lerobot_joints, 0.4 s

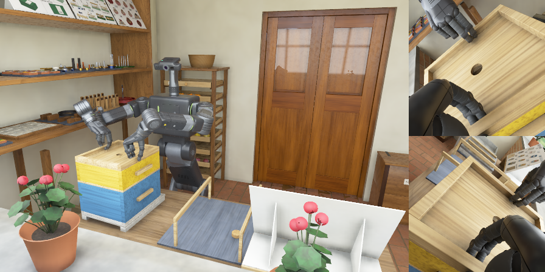R joints 74 28 -48 77 94 -94 -44, 511 -113 320, 0 0 -100, 1 100 0, 16, tips 15 29 125, 25 59 125, 7 59 125, -10 43 56, -22 41 51. L joints 90 25 -72 52 112 -86 -62, 575 127 320, 0 0 -100, 1 100 0, 15, tips 15 -31 124, 24 -61 126, 7 -61 125, -10 -43 56, -22 -42 51. Torso joints 382. Base. Camera 1601 919 785, -88 -39 -27, -41 91 1
{"right_j1.pos": 74.2, "right_j2.pos": 28.3, "right_j3.pos": -47.6, "right_j4.pos": 77.1, "right_j5.pos": 94.5, "right_j6.pos": -93.7, "right_j7.pos": -43.9, "right_grip.pos": 16, "right_thumb_x.pos": 15.3, "right_thumb_y.pos": 28.7, "right_thumb_z.pos": 124.6, "right_index_x.pos": 25.3, "right_index_y.pos": 59.0, "right_index_z.pos": 125.4, "right_middle_x.pos": 7.3, "right_middle_y.pos": 59.5, "right_middle_z.pos": 125.1, "right_ring_x.pos": -10.3, "right_ring_y.pos": 42.8, "right_ring_z.pos": 55.5, "right_little_x.pos": -22.0, "right_little_y.pos": 41.4, "right_little_z.pos": 50.8, "left_j1.pos": 89.8, "left_j2.pos": 25.0, "left_j3.pos": -72.5, "left_j4.pos": 52.3, "left_j5.pos": 112.2, "left_j6.pos": -86.2, "left_j7.pos": -61.9, "left_grip.pos": 16, "left_thumb_x.pos": 15.0, "left_thumb_y.pos": -30.8, "left_thumb_z.pos": 124.4, "left_index_x.pos": 24.0, "left_index_y.pos": -61.2, "left_index_z.pos": 125.6, "left_middle_x.pos": 7.2, "left_middle_y.pos": -61.3, "left_middle_z.pos": 125.5, "left_ring_x.pos": -10.3, "left_ring_y.pos": -42.7, "left_ring_z.pos": 55.9, "left_little_x.pos": -22.2, "left_little_y.pos": -42.3, "left_little_z.pos": 50.8, "t1.pos": 382.2, "forward.pos": 0.0, "left.pos": 0.0, "turn_left.pos": 0.0}

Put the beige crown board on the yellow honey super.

{"right_j1.pos": 74.1, "right_j2.pos": 28.2, "right_j3.pos": -47.7, "right_j4.pos": 77.0, "right_j5.pos": 94.4, "right_j6.pos": -93.7, "right_j7.pos": -44.0, "right_grip.pos": 41, "right_thumb_x.pos": 15.2, "right_thumb_y.pos": 19.2, "right_thumb_z.pos": 124.1, "right_index_x.pos": 25.5, "right_index_y.pos": 75.7, "right_index_z.pos": 125.0, "right_middle_x.pos": 6.3, "right_middle_y.pos": 72.6, "right_middle_z.pos": 125.0, "right_ring_x.pos": -10.3, "right_ring_y.pos": 42.1, "right_ring_z.pos": 59.1, "right_little_x.pos": -21.0, "right_little_y.pos": 39.3, "right_little_z.pos": 54.9, "left_j1.pos": 89.6, "left_j2.pos": 25.1, "left_j3.pos": -72.5, "left_j4.pos": 52.4, "left_j5.pos": 112.1, "left_j6.pos": -86.1, "left_j7.pos": -61.9, "left_grip.pos": 40, "left_thumb_x.pos": 14.9, "left_thumb_y.pos": -20.7, "left_thumb_z.pos": 124.5, "left_index_x.pos": 23.8, "left_index_y.pos": -75.5, "left_index_z.pos": 125.2, "left_middle_x.pos": 6.2, "left_middle_y.pos": -75.4, "left_middle_z.pos": 125.1, "left_ring_x.pos": -10.3, "left_ring_y.pos": -40.1, "left_ring_z.pos": 60.5, "left_little_x.pos": -21.7, "left_little_y.pos": -40.7, "left_little_z.pos": 54.4, "t1.pos": 382.1, "forward.pos": -0.1, "left.pos": 0.0, "turn_left.pos": 0.0}
